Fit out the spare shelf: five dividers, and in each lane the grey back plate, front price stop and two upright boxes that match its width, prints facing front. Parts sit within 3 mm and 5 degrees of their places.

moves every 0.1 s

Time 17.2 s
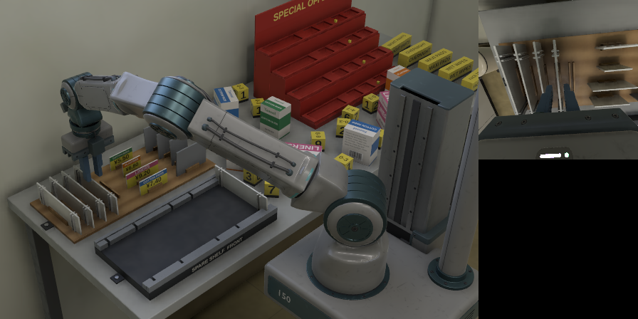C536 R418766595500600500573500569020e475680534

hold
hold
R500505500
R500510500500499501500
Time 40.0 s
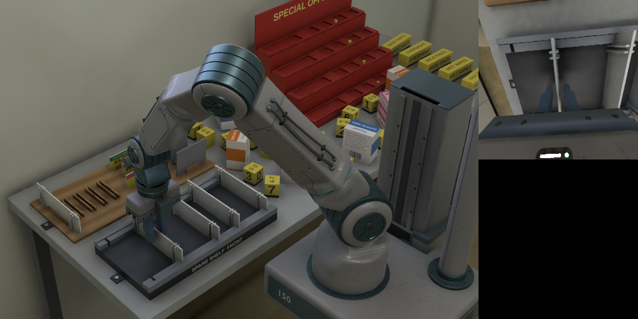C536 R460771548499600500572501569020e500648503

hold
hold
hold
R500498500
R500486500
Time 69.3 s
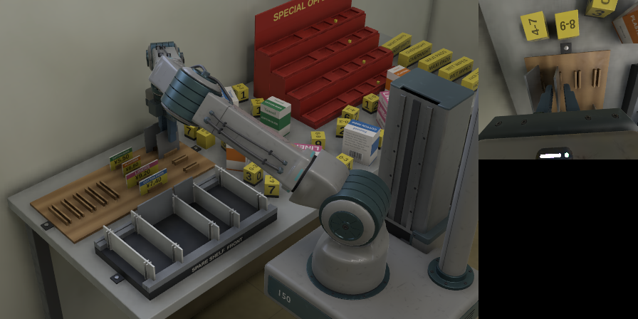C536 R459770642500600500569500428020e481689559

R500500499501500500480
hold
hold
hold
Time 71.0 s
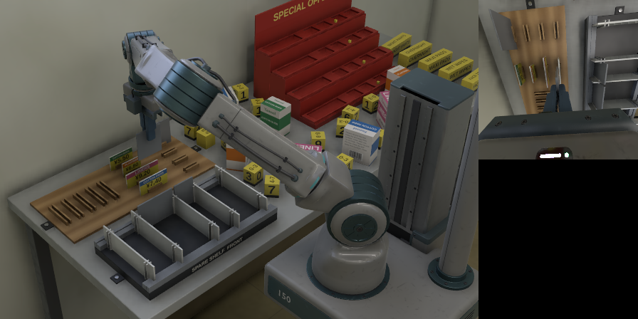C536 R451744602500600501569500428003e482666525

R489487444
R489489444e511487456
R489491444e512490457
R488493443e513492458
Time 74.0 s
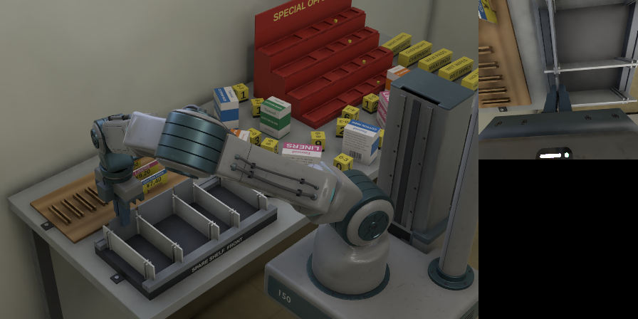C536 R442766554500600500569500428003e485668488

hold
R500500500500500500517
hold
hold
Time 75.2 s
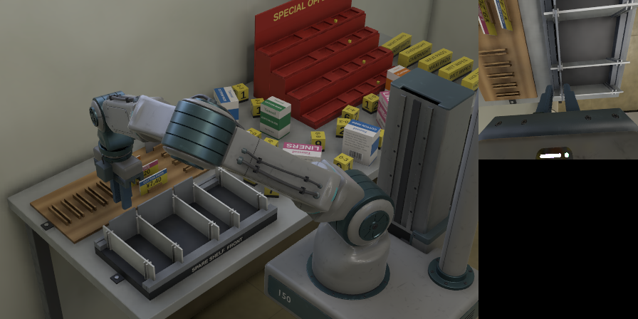C536 R442753557500600500569500428020e488664489

R505481543
R506486553
R505491556
R506494556
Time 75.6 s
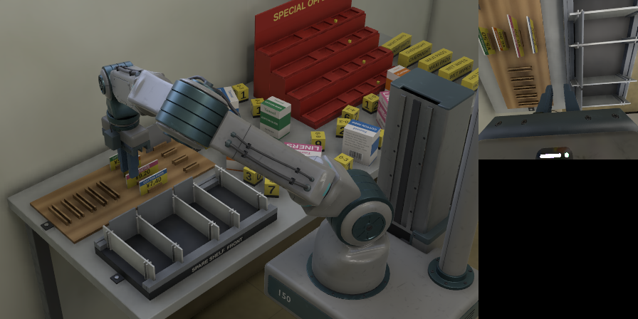C536 R444748578500600500569500428020e485663503

R506496557e487512542
R506498557
R506500557
R506501556
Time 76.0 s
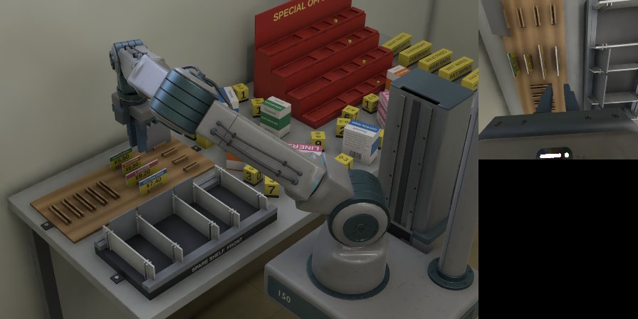C536 R446747601501600500569499428020e480668520

R507502557
R506505556
R506506557
R506508556
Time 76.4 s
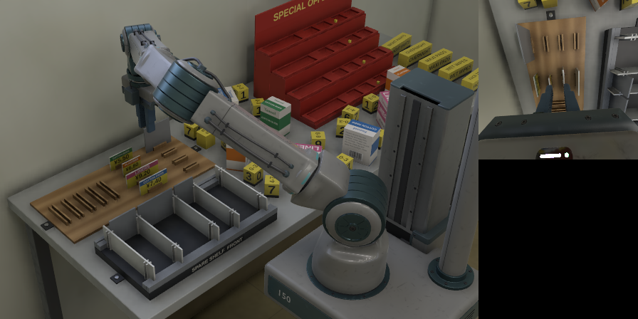C536 R449749624501600500569499428020e480675541

R506510555
R505515553
R505518549
R504521538e509531538
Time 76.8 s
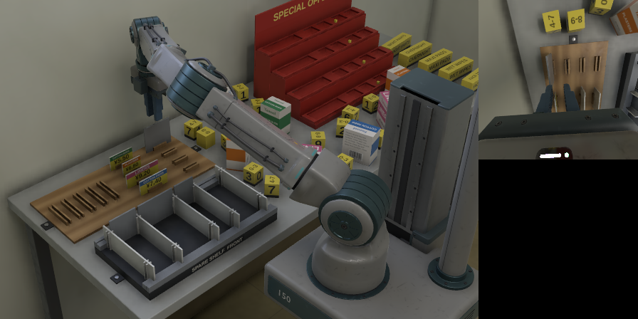C536 R451755645501600500569499428020e483687562

R503520523
R500513510
hold
hold
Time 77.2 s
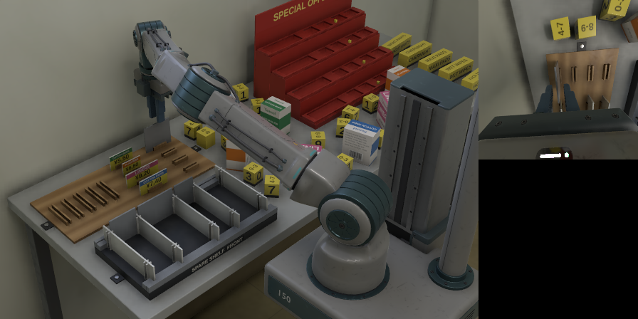C536 R451760650500600500569500428020e485694569

R500500499
hold
R500503500
R500507500
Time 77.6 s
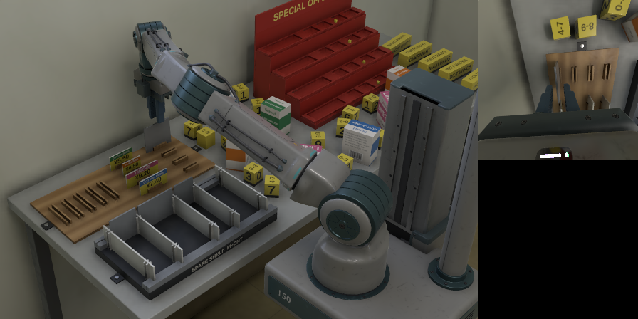C536 R451761649500600500569500428020e485693568

R500513500
R500518500
R500519500
R500516500
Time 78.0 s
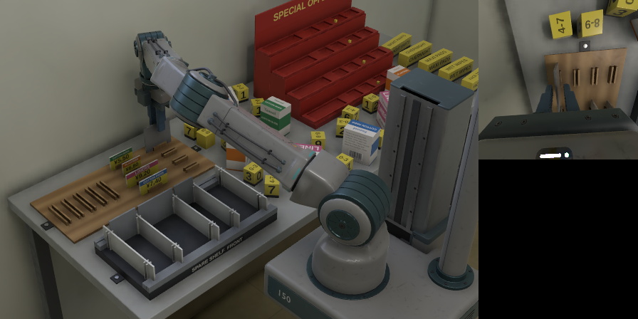C536 R451768649500600500569500428020e484696569

R500510500
R500505500
hold
hold
R500500500500500500480
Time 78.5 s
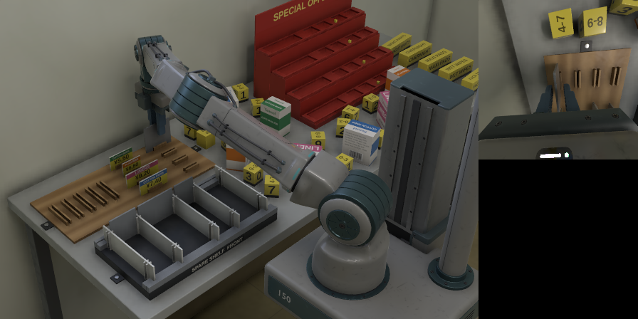C536 R451770649500600500569500428020e483697569

hold
hold
R500499500
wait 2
R500500500
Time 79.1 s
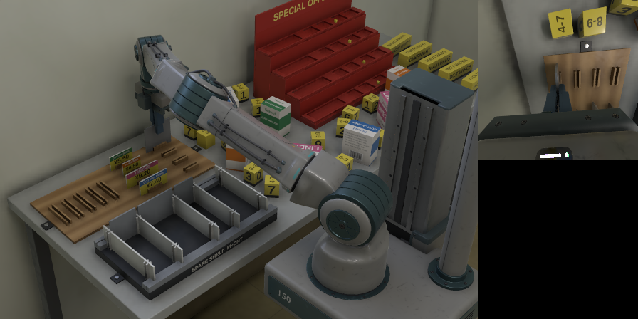C536 R451770649500600500569500428003e484697569

R500497500
R500486500
R501472498
R507464490
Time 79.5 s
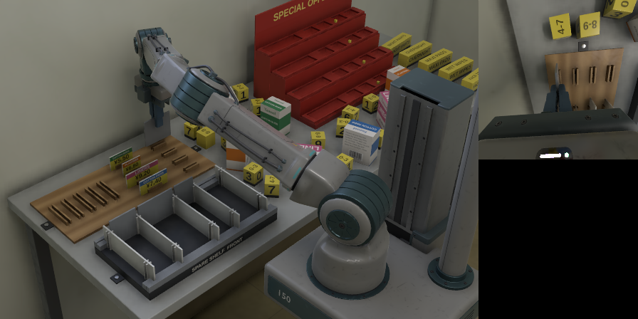C536 R451762649500600500569500428003e484695568

R514462479e496467472
R521465468
R525468461
R528473457
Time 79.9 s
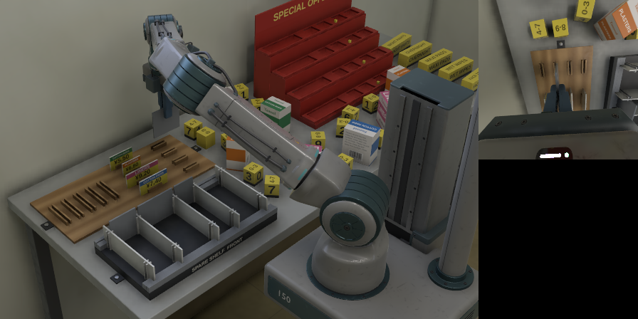C536 R460749636499600500569501428003e483679554

R529476455
R530480454e507464453
R531483453
R531486452
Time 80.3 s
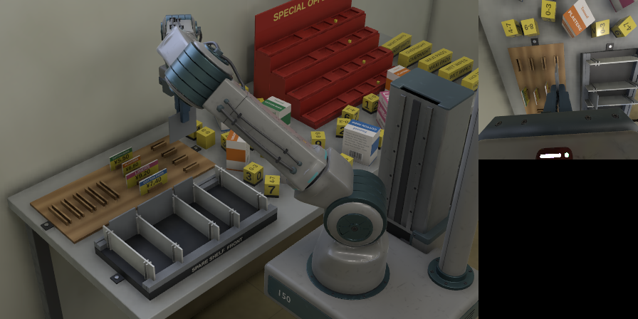C536 R472741618499600500569501428003e486663535

R531490452
R531496454
R528503458e517480465
R521513469e509491476
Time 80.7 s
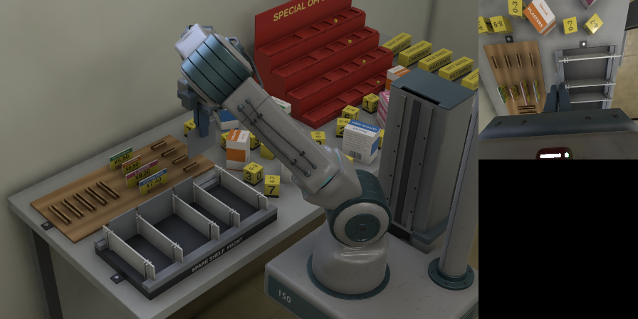C536 R484740600500600500569500428003e494652519

R512521481
R505527492
R502527498
R501518500
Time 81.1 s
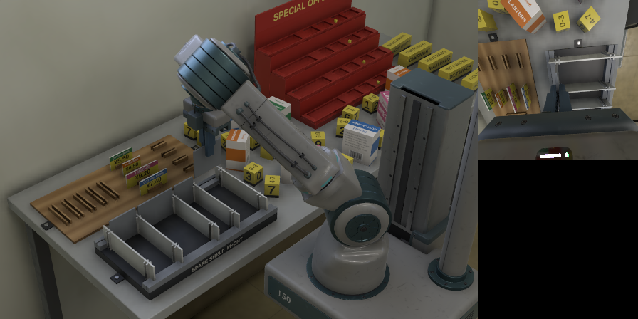C536 R486751596500600500569500428003e493653517

R500507500
hold
hold
hold
R500499500499500501500
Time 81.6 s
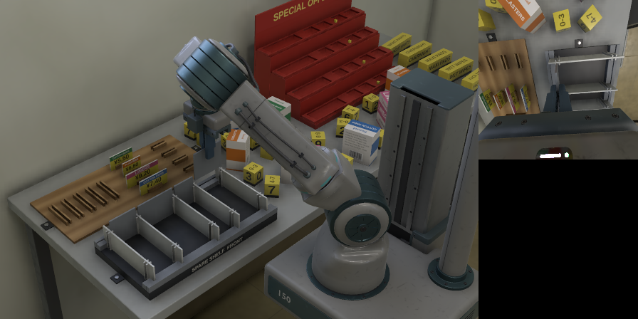C536 R486751596500600500569500428003e493654518

R500499500497500503500
R500500500495500505500
R501500501495500505500
R500501500497500504500
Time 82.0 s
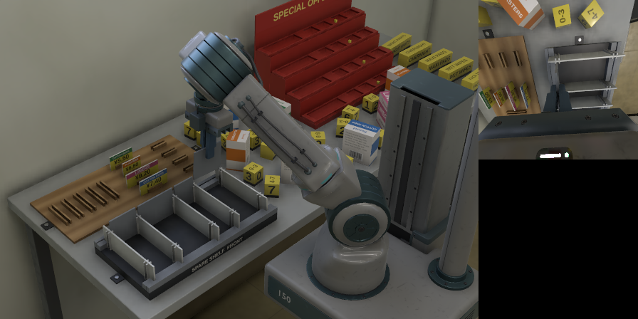C536 R486751597495600495569500428003e495652522

R500503500
R500506499
R501506500
R502504502
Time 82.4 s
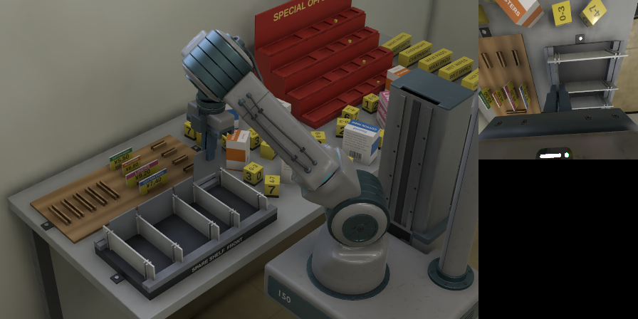C536 R486753596493600494569500428003e495652523

R503502503
R501503502501500498500
R499504500502500497500
R498505498503500497500
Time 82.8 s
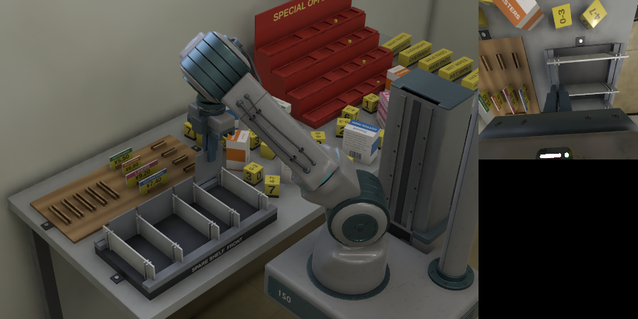C536 R487755597495600495569499428003e493653523

R499505498504500497500
R499505499504500497500
R499505499503500497500
R499506499
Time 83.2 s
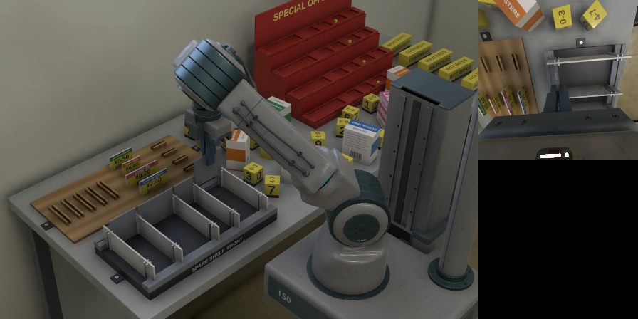C536 R486757597499600500569500428003e491655520

R500506500
R500506500
R500506500
R500506500
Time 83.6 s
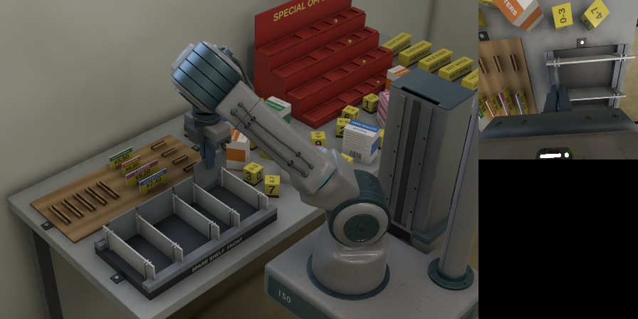C536 R486759596500600500569500428003e490656521

R500506500
R500506500
R500506500
R500506500
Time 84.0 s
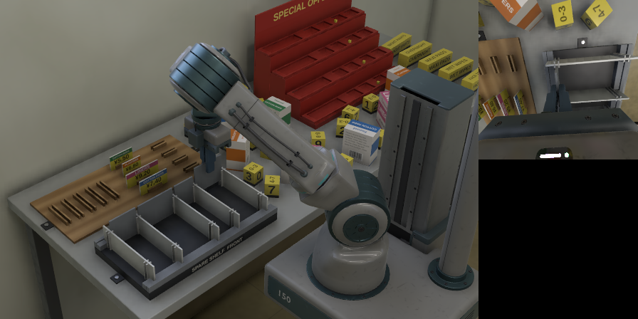C536 R486762596500600500569500428003e489657521

R500506500
R500506500
R500506500
R500506500
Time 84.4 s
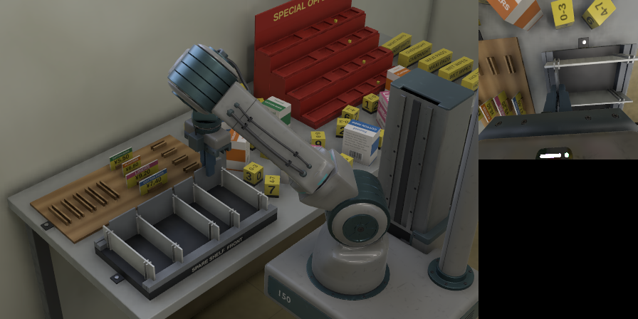C536 R486764596500600500569500428003e489658522

R500506500
R500505500
hold
hold
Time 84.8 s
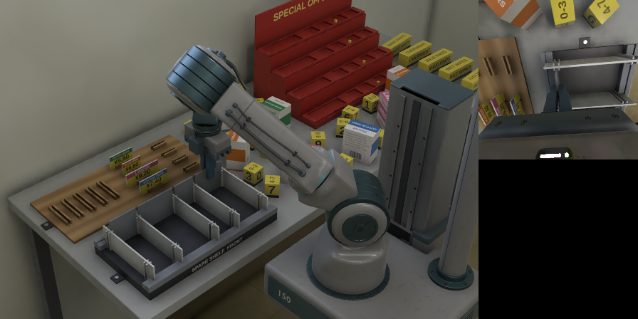C536 R486766596500600500569500427003e488659523

R500500500500500500517
hold
hold
hold
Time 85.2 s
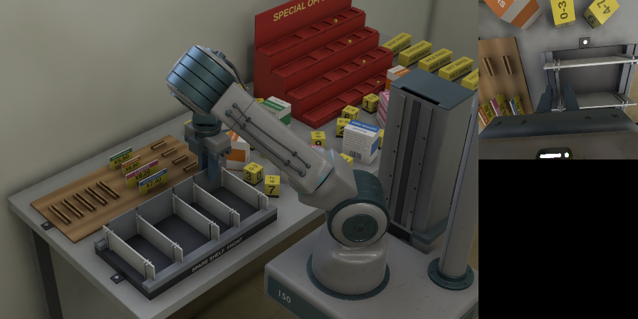C536 R486766596500600500569500427020e488659523

hold
R500486500e502497493
R499473500
R496469500
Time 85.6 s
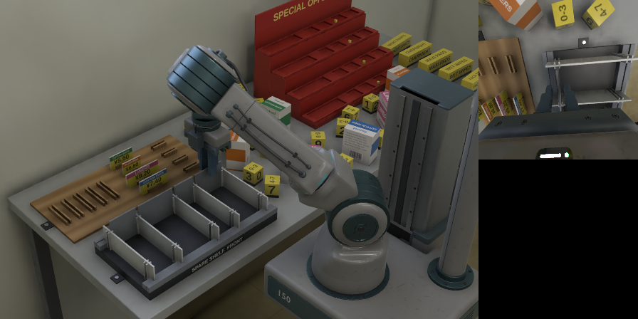C536 R486761597500600500569500428020e489658521

R490477502
R476488507
R462497510
R453506512
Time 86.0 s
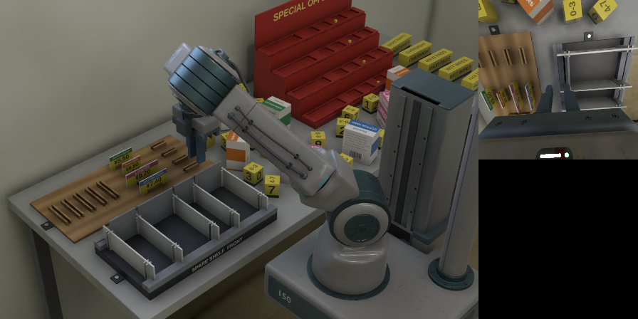C536 R477755599500600500569500428020e488659520

R450513513
R450520513
R455524511500500500500
R467526508
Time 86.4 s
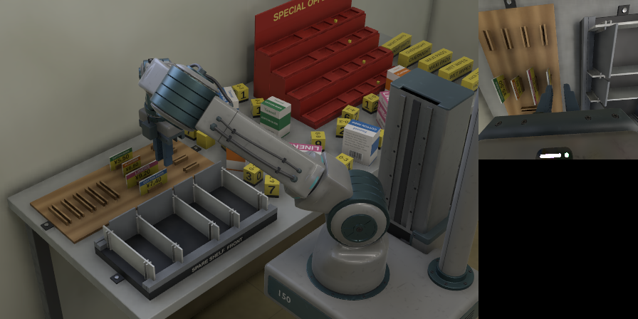C536 R458762604501600500569499428020e479670525

R480524505e487522507
R492515503
hold
R500500500
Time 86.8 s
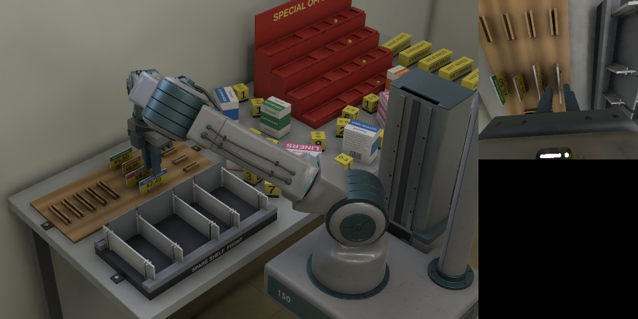C536 R452768605501600500569499427020e476676528

hold
hold
R500504499
R500509499
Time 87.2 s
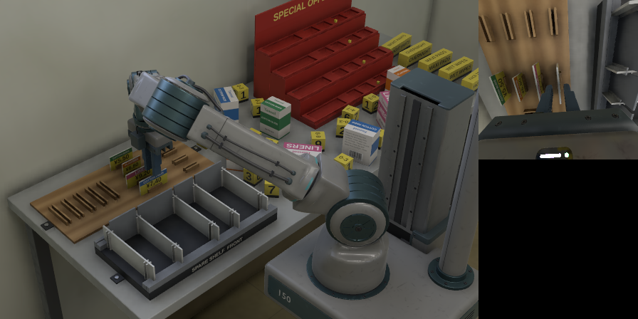C536 R452769605501600500569499428020e476676527

R500516500
R500518501
R501516500
R501511500
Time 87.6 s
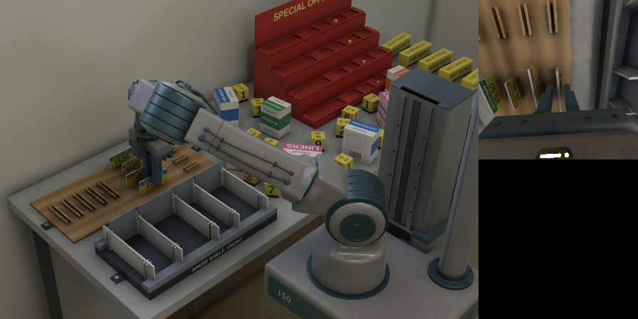C536 R452776605501600500569499428020e475679529

R500507500
hold
R500500500
R500499500500500500480
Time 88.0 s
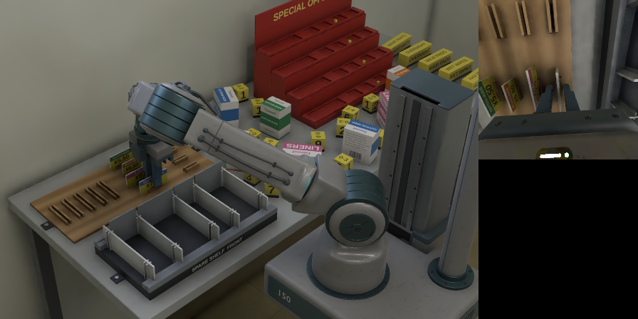C536 R452777605501600500569500428020e474680529

hold
R500500500
hold
hold
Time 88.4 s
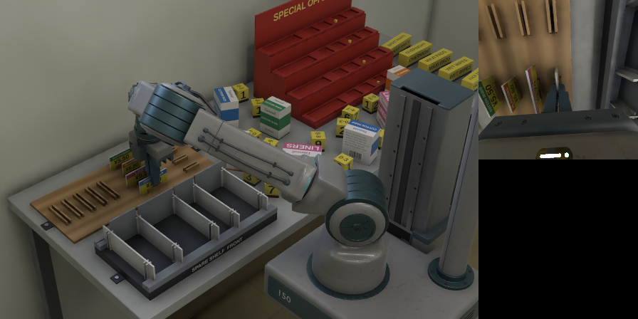C536 R452777605501600500569499428003e474680529

hold
R500486500
R501472499
R508462496
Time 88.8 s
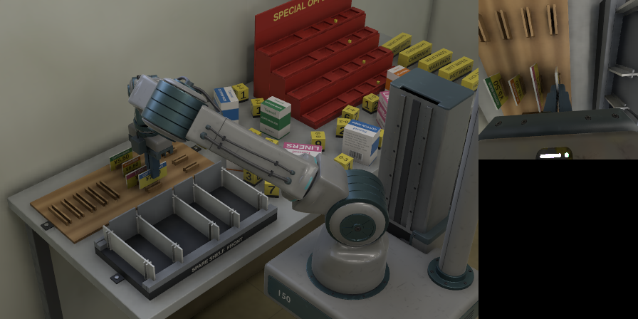C536 R453770605500600500569500428003e475677528

R517462490e513474484
R527464484e517471479
R535468479e520468476
R541474477e524467476
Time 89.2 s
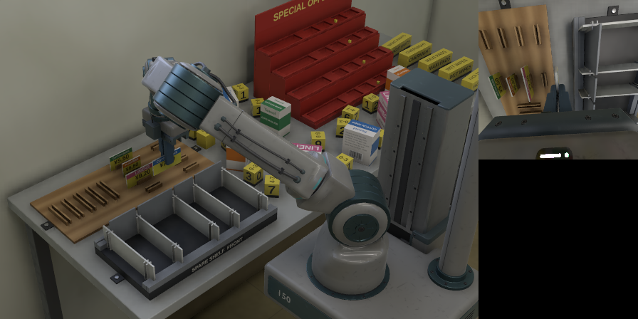C536 R464756598500600500569500428003e482665520

R544479476e525469476
R545484474
R546487473
R546491473
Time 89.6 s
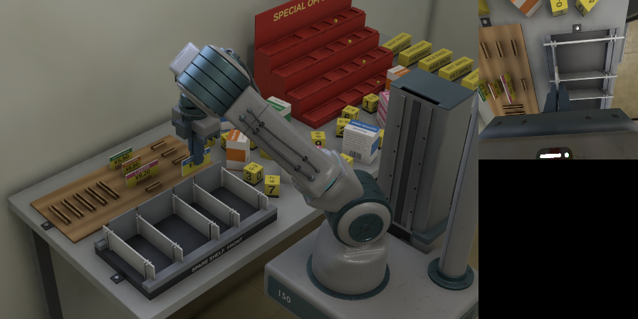C536 R482750588500600500569500428003e494653511

R547494473
R547498473e529480481
R546503474e526483483
R541511477
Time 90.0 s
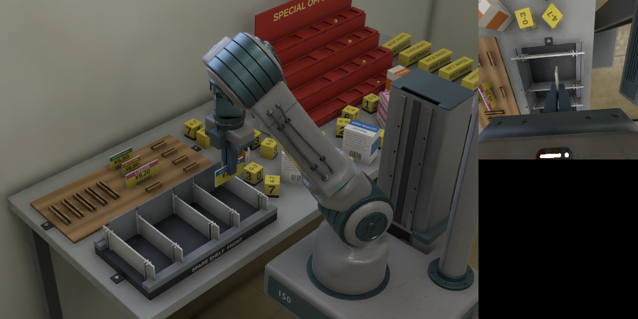C536 R501750577500600500569500428003e506644504

R533517481
R522521488
R511521493
R504514498
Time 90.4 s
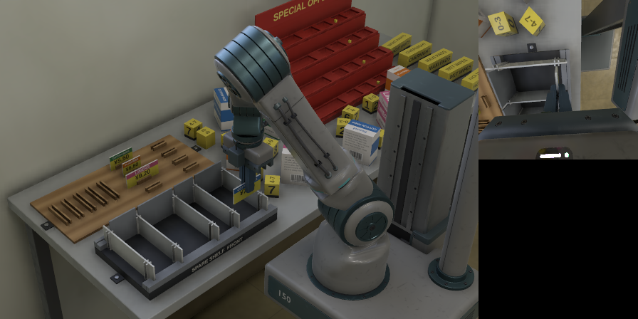C536 R509758572500600500569499428003e509642505

R500506500
hold
hold
hold
R500501500
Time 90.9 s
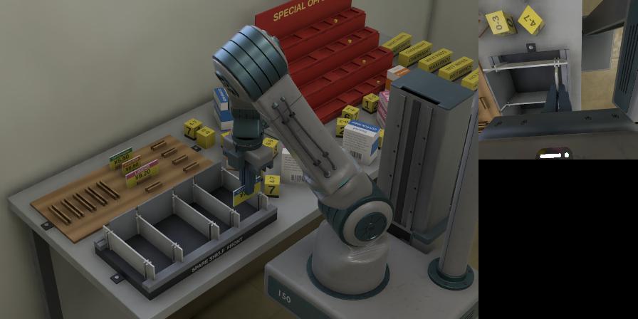C536 R509759573501600500569499428003e508642506

R500503500501500500500
R500506500
R500508500
R500513500
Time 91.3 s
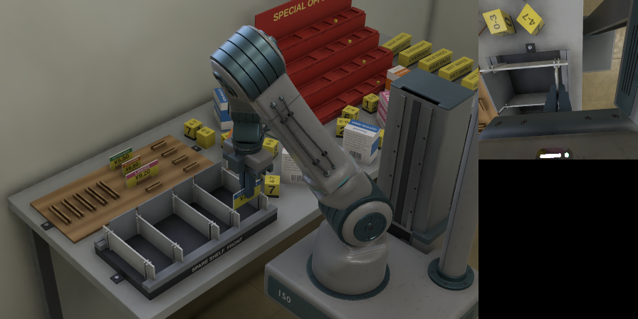C536 R509761572501600501569500428003e507643507

R500517501
R500521501
R500523500
R500520500
